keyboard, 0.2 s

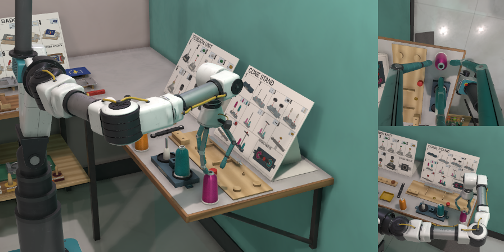R 67 909 1700, 0 100 0, -100 0 -7, 55, tips 0 -34 199, 29 17 199, -29 17 200. Base. Camera 1037, 0 41 91, 100 0 0

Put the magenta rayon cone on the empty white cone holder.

> a1 f7
